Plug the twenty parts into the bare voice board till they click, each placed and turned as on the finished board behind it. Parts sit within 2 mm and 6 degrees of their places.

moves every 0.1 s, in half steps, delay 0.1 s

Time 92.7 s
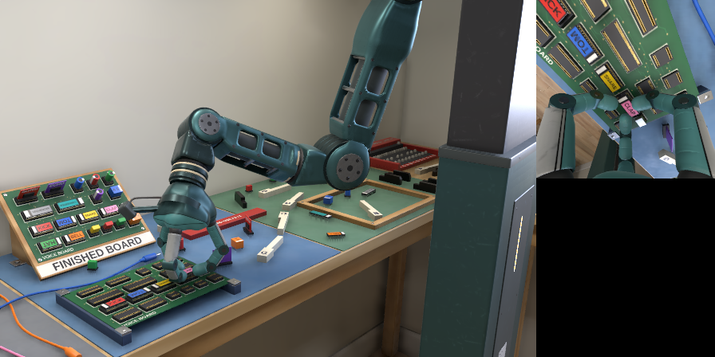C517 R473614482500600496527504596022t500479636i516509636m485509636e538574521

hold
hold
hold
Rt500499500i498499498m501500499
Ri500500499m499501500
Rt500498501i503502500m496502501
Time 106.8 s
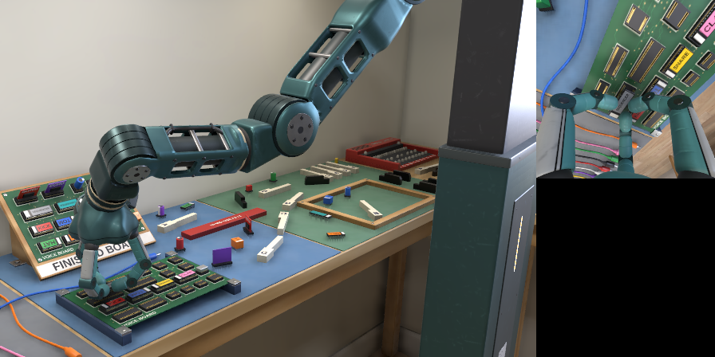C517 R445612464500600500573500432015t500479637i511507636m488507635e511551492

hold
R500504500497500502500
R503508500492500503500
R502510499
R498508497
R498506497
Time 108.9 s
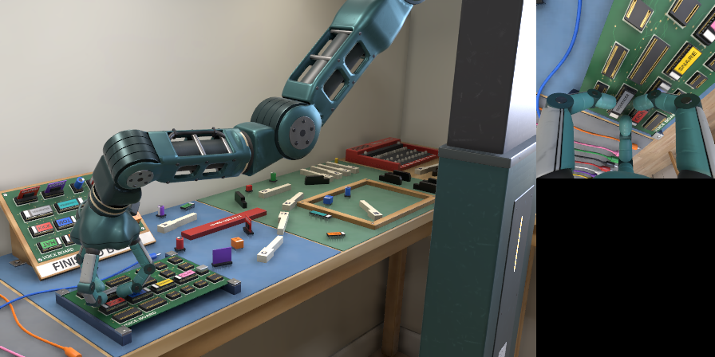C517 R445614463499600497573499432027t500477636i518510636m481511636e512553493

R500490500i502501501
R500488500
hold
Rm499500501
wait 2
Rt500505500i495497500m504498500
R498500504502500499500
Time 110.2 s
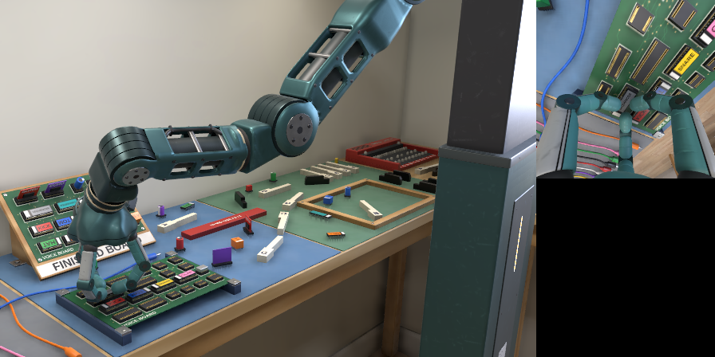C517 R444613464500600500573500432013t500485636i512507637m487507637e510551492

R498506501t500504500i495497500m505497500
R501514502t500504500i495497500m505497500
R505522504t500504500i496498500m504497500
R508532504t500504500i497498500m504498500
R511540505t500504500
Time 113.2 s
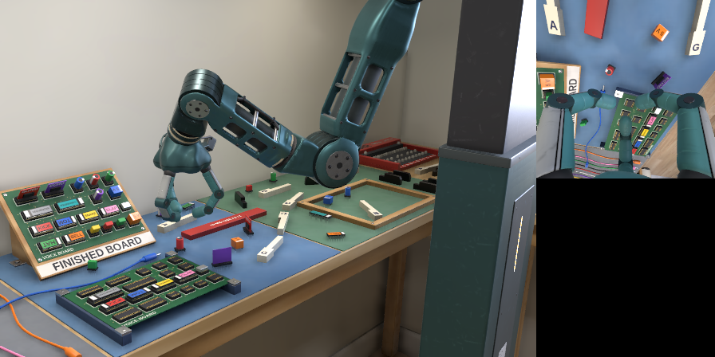C517 R471599518500600499553500415030t500476636i520512636m480512637e537574522

R560500617502518499500
R559502615502518499500
R557502617502518499500
R557500617503516500500
R558500614503514500500
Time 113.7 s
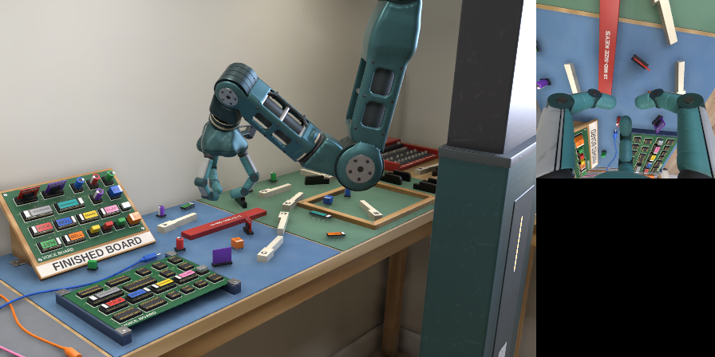C517 R486599548500600499539499408030t500476636i520512636m480512637e550576529

R556500608502514499500
R546500595502512499500
R537500579502508499500
R528502559503506500500
R519504540
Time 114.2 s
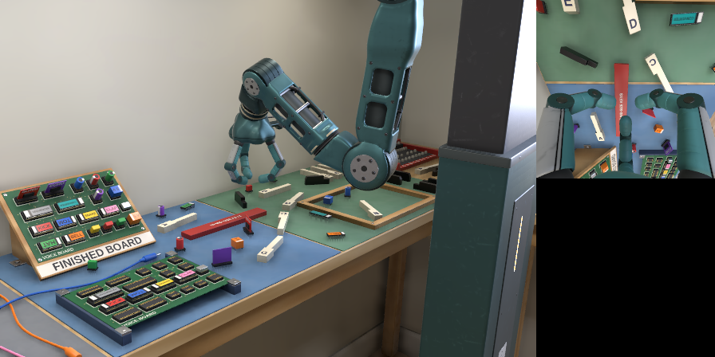C517 R499599572500600499530499405030t500476636i520512636m480512637e554577531

R511504522
R504502509
hold
hold
hold
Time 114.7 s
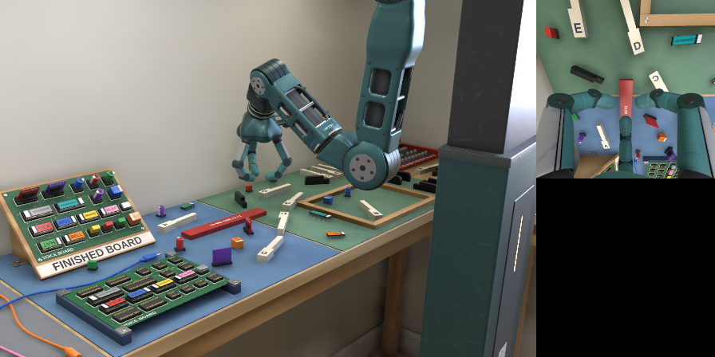C517 R501599576500600500529500404030t500476636i520512636m480512637e554577531

Rt500498503i502501503m498501502
Rt500485512i513507512m487508511
Rt500467516i532518517m468519517
Rt500451512i544526512m455526512
Rt500460505i539522504m461522504
Rt500473499i523513498
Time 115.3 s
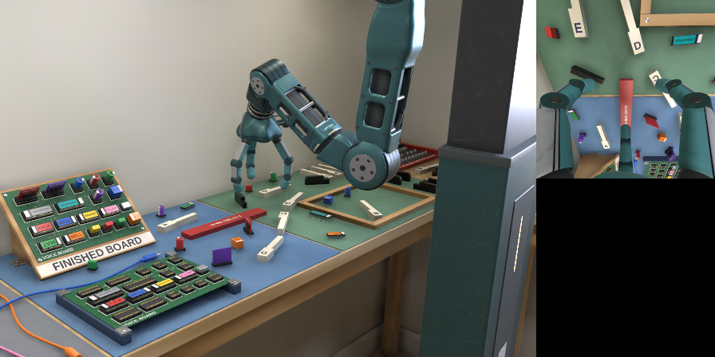C517 R501599576500600500529500404117t500434654i558533655m442534655e554577531

Rm491505498
hold
hold
R504494505t500510500i495497500m505497500
R507488513502502499500t500513500i490494500m510494500
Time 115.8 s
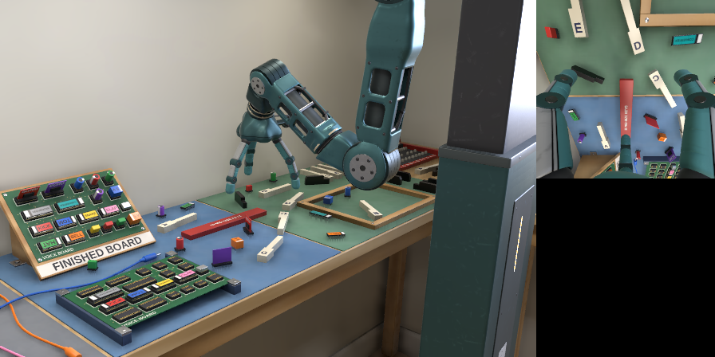C517 R501599576500600500529500404148t500416653i573542652m427542653e554577531

R513484525502504499500t500511500i490494500m510494500
R520484542503506498500t500507499i491495499m509495499
R531486564504506499500t500505500i490494500m509495500
R541492581507508500500t500504500i490494500m510494500
R549498595509512499500t500505500i489494500m510494500
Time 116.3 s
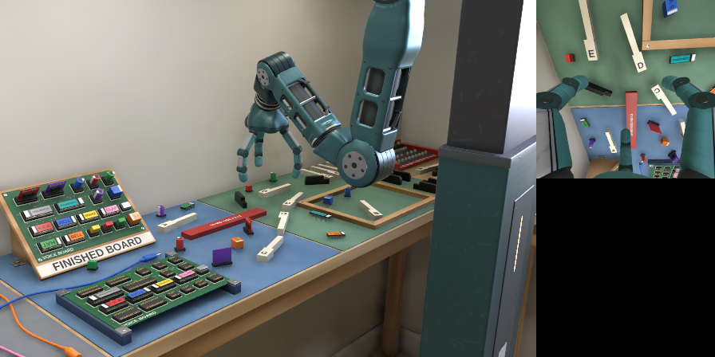C517 R507596589501600503524503403113t500433653i555531653m445532653e552576535

R552500603510514497500t500507500i490494500m510494500
R555500606513514498500t500508500i490494500m510494500
R555500606513514498500t500508500i490494500m510494500
R553500605513516498500t500508500i490494500m510494500
R552498606516516498500t500509500i490494500m510494500
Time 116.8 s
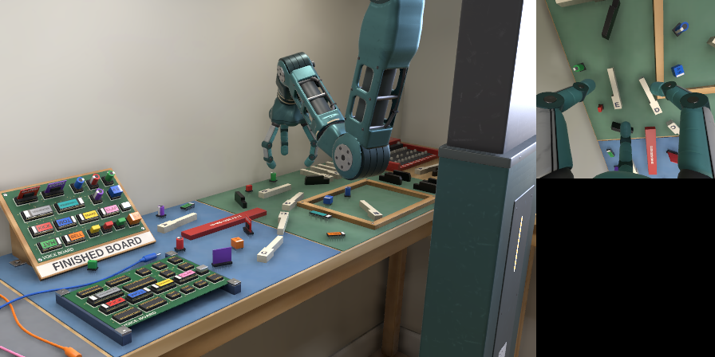C517 R521596617503599512511512401081t500445653i539523653m460523653e550575544

R552500606516516498500t500509500i490494500m511494500
R552500606516516498500t500511500i489494500m511494500
R552500606516518501500t500512500i489494500m511494500
R552500606516518501500t500512500i489494500m511494500
R552500606516516501500t500513500i490494500m511494500
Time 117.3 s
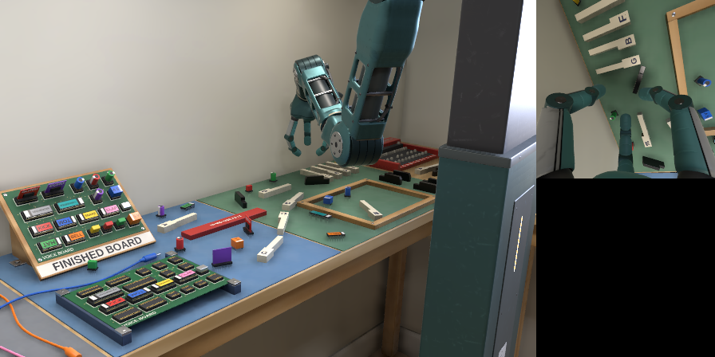C517 R535596644506597524496524403046t500462653i523514653m476514653e550571556

R552500606516514501500t500513500i495497500m505497500
R552500606516514501500t500513500i496498500m504498500
R552500606516514501500t500503499i496498498m504497498
R552506606514514502500t500508496i487493494m513492494
R549514602513512501500t500505500i499500500m501500500
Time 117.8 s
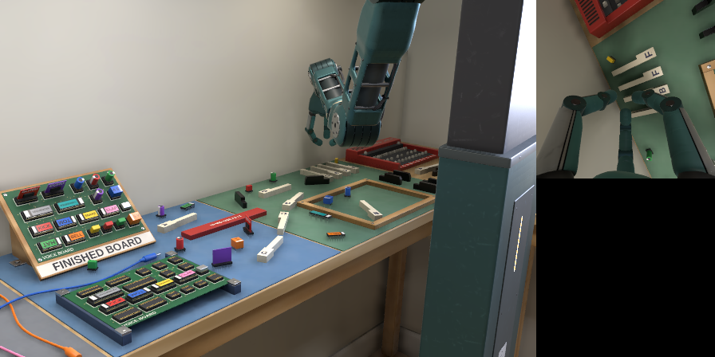C517 R548596669508594533485534407024t500476652i516509652m484509652e551566569

R542524588511510502500t500508498i494496497m506496497
R532532571508506501500t500513495i487492492m513492492
R520534545506504501500t500498501i504502502m496502502
R508532524t500495504i509505505m491505505
R500532507503502500500t500493504
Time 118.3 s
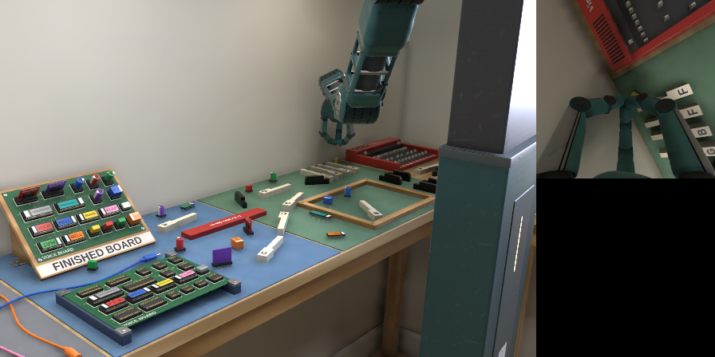C517 R557603688510592538478540411013t500483651i512507651m488507651e554556584

R498530501
R497520500m498501500
R497508500
hold
hold
R499510498
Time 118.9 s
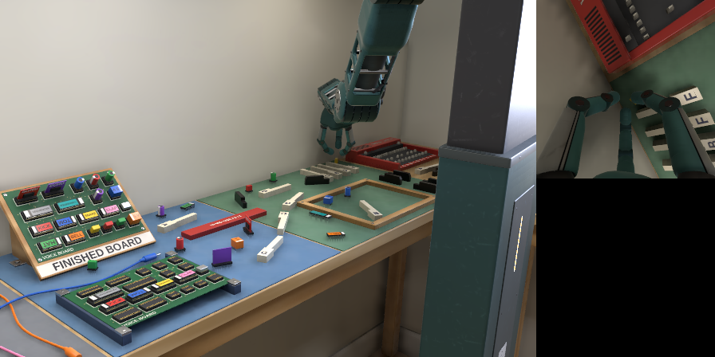C517 R557608688510591539478540411021t500481653i516509653m484509652e554556584

R499518498
R500524500
R498522501
R500520500
R500514500
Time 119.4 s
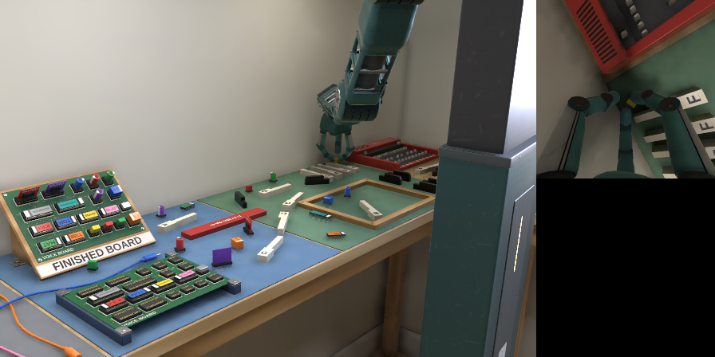C517 R557612688510592539478540411021t500481653i516509653m484509652e554555585

hold
R500502500
hold
hold
Rt500505500i495497500m504498500
R500498500
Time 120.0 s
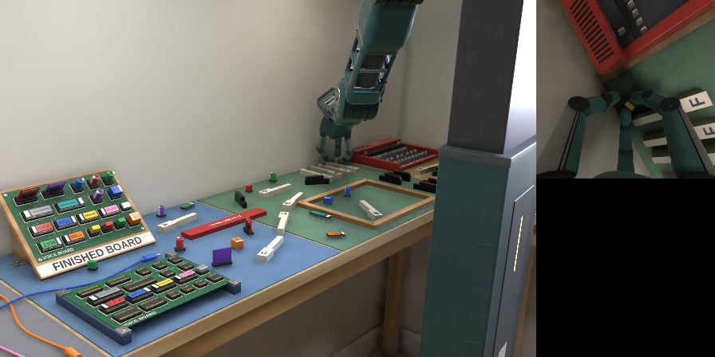C517 R557614688510591539478540411019t500482653i515509653m484509652e554555585

Rt500506500i495497500m504498500
R500500500t500505500i496498500m504498500
Rt500504500m504498500
Rt500501499i497498498m502499499
Rt500504497i493496495m506497496
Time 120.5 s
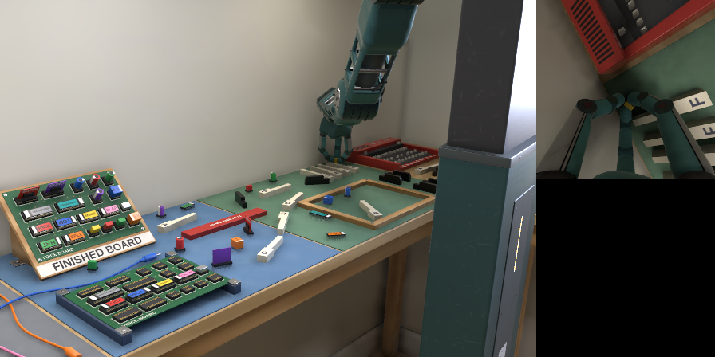C517 R557614688510591539478540411008t500489652i511506653m488507653e554555585

Rt500501500i498499499m503498499
Ri498499500m504498500
Rt500500499i496498498m504498498
Rt500505497i490494494m509495494
R500496500t500508495i485492491m513492491
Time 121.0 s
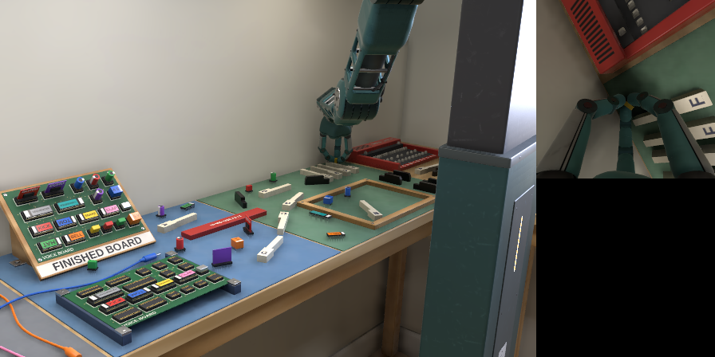C517 R557614688510591539478540411005t500491651i510506652m489506652e554555585

R500488500
R500472500
R499458498
R493448490502506506500
R484446477501512514500
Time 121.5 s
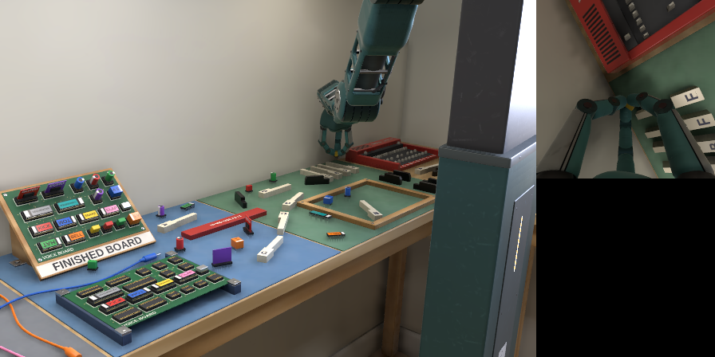C517 R556606687509591540476541412004t500493650i509505652m490506652e554557583

R464450450499526530500
R444458422500540544500
R431474404499546553500
R425486399498544556500
R422498399497540554500
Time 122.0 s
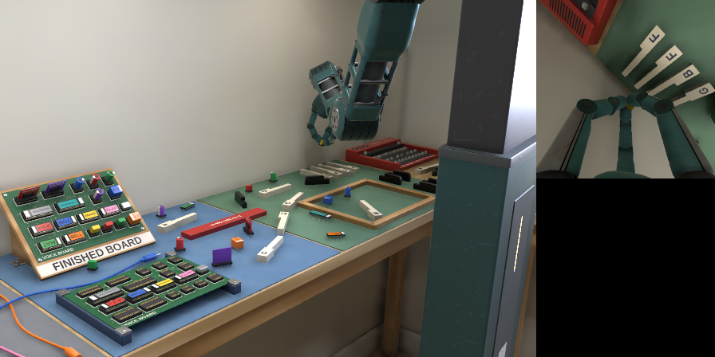C517 R544597671490591540442527423004t500493650i509505652m490506652e552564573

R422504399495538555500
R421506397494538556500
R421504397494536556500
R422504396491536556500
R424504395489536557500
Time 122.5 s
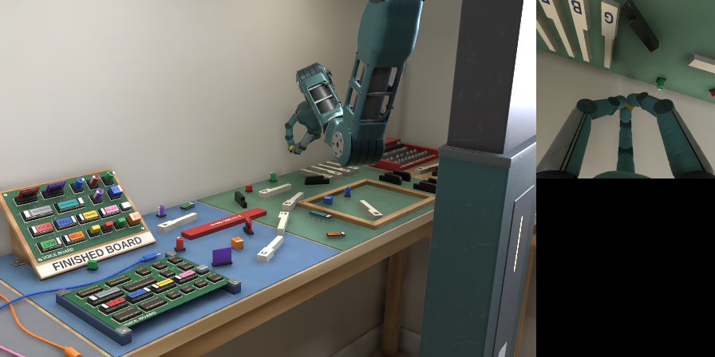C517 R521597642459579546414484451004t500493650i509505652m490506652e551574550

R427502392487536557500
R430500393484536556500
R434496392479536557500t500505497i486493491m513494492
R436496391475538558500
R439496389472540557500
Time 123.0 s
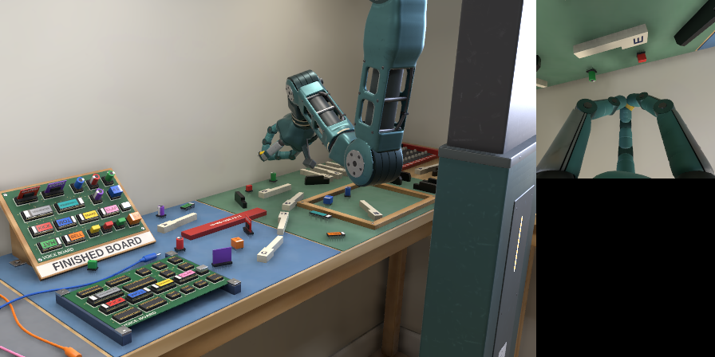C517 R503595614440561553423438485004t500493650i509505652m490506651e557577531

R444494388467540556500i486493492m513494493
R446494388461540553500i486493492m513494493
R448496390456538549500i486493492m513494493
R449500389451538545500i486493492m513494493
R451502388446538541500i486493492m513494493
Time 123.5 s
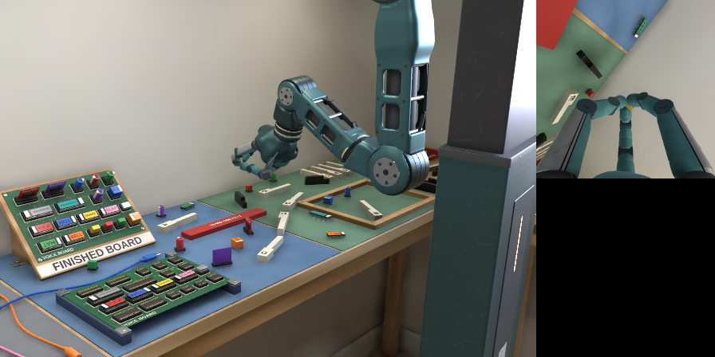C517 R489594586436551557460414532004t500493650i509505652m490506652e567576523

R450502386441536535500i486494492m513494493
R451504385439534529500i486494492m513494493
R453506384439532522500i485494492m513494493
R453508381438530517500i485494492m513494493
R457508378437526511500i485494492m513494493
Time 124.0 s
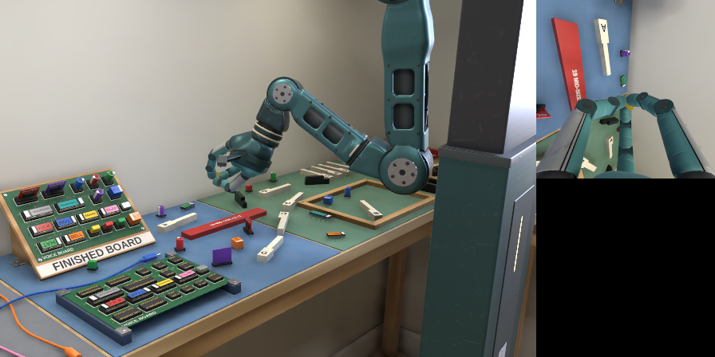C517 R477595556439563547496438578004t500493650i509505652m490506652e569576526

R461508375437524506500t500505498i485494492m513494493
R466506374438524500500i485494491m513494493
R472506372439524495500i485494492m513494493
R475504370441524491500i485494491m513494493
R479504369442524488500i485494491m513494493
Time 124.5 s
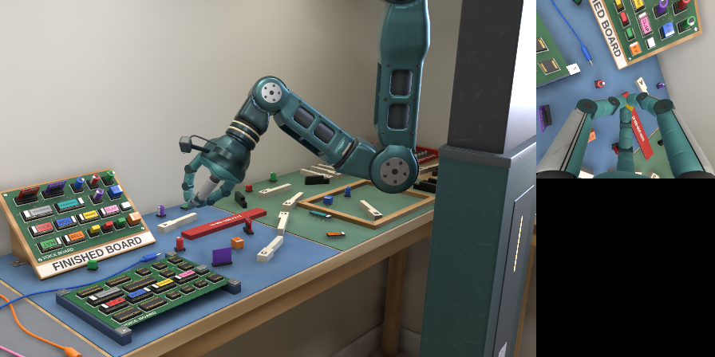C517 R470596526446581524514480597004t500493650i509505652m489506652e563577528

R484504368442524485500i485494491m513494493
R488504371445526483500i485494491m513494493
R492506370446528480500i485494491m513494493
R495510370448530479500i485494491m513494493
R497518374449534478500i485494491m513494493
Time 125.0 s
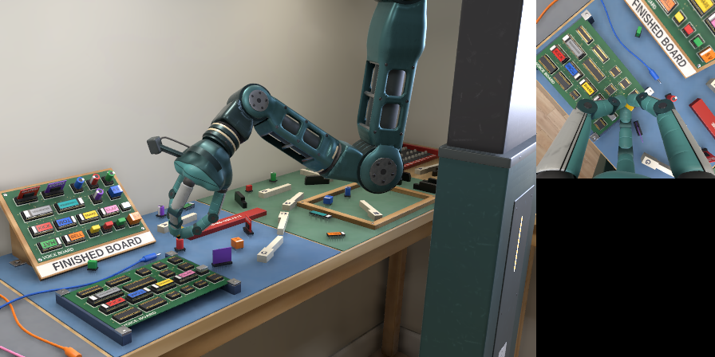C517 R468598489463593491540525588004t500493650i509505652m489506652e554577527

R500526381452536478500i485494491m513495493
R502528407462532481500i485494491m513495493
R501528437473522487500i485494491m513495493
R500524466484514495500i485495491m513495493
R501522484i485495491m513495493
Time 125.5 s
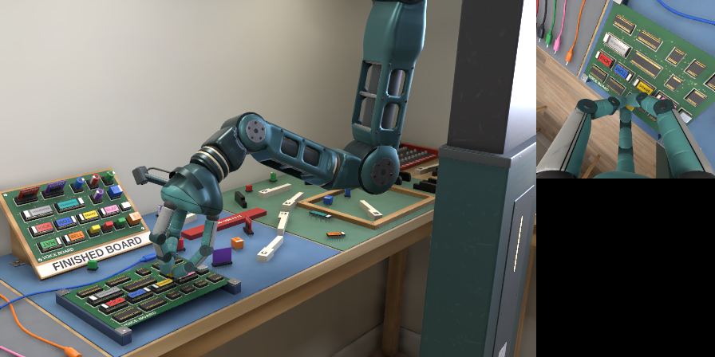C517 R469604468472592471563540567004t500493650i509505652m489506652e552576525

R499514496i485495491m513495493
R499506498i485495492m513495493
Ri485495492m513495493
R500502500i485495492m513495493
Ri485495491m513495493
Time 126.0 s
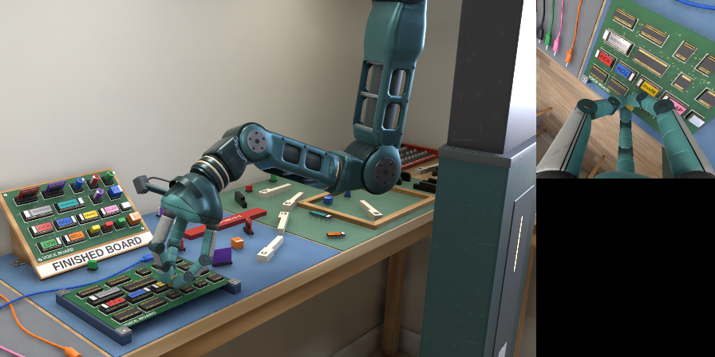C517 R468606467472591471563541566004t500493650i509505652m489506652e553576525

Ri485495491m513495493
Ri485495491m513495493
Ri485495492m513495493
Ri485495492m514495493
Ri485495492m514495493
Ri484495491m514495493
R500504500502500499500i484495491m514495493
R498508501503500498500i484495491m514495493
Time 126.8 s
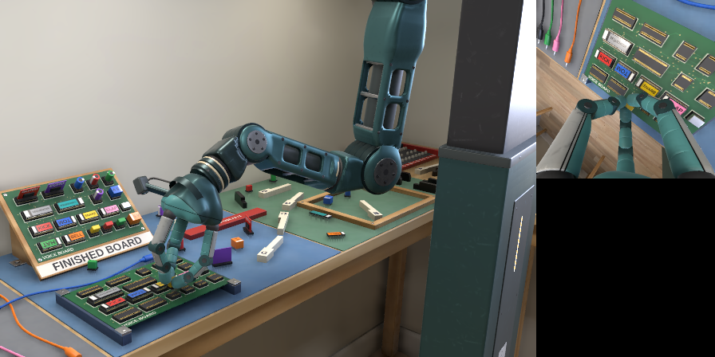C517 R469607467472592471563540566004t500493650i509505652m490506652e553576525

R499508498i484495491m514495493
R500508497i484495491m514495493
R502508499i484495491m514495493
Ri484495491m514495492
R501504502i484495491m513495493
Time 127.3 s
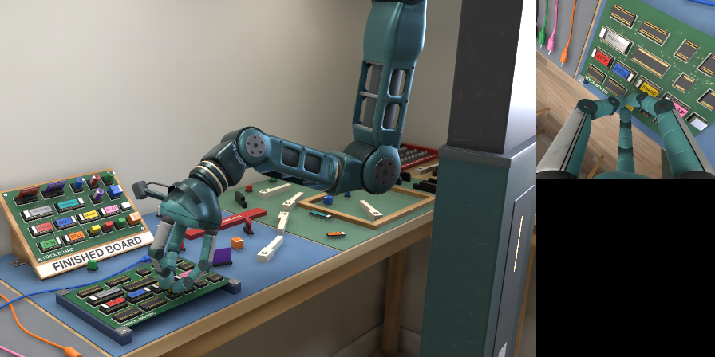C517 R468608467473592472563539567004t500493650i509505652m490506652e553576525

R500504500i484495491m513495493
Ri485495491m513496493
Ri485495491m513496493
Rt500504498i488497494m510497495
Rt500501499i496499498m503499498
Rt500499500i501500500m499500500
Rt500499500
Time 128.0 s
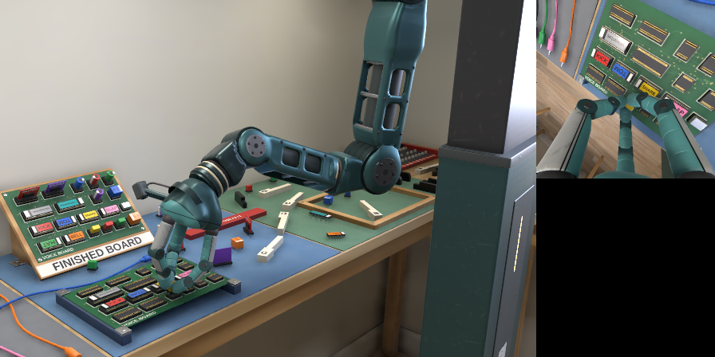C517 R469608467472592472563539567005t500492650i510506652m489506652e553576525

Rt500498500i501501500m499501500
Rt500497500i502501500m498501500
Rt500494501i504503500m496502500
Rt500493501i505503500m496503500
Rt500494501i503502500m498501500
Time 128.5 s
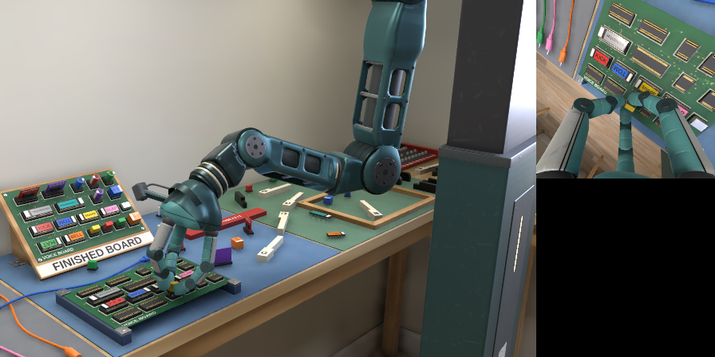C517 R469609467473592472563539567014t500487651i514508652m486508652e553576525

Rt500496501m499500501
hold
hold
hold
hold
R500494500
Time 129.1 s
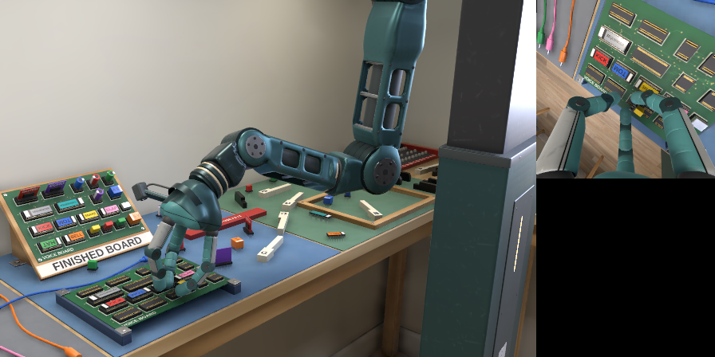C517 R468609467473592472563539567020t500482652i516509652m484509653e553576525

R500490500
R500484500498500501500
R501482502496500505500
R506486505491500511500
R510492507485500516500
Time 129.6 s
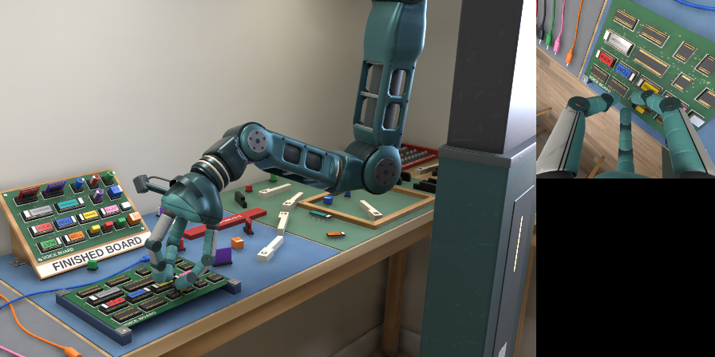C517 R469605467469590469562543566020t500482652i516509652m484509653e555577526

R511496509481500518500
R510498510481500521500
R510502510482502520500
R511504509482502520500
R510504507482500520500
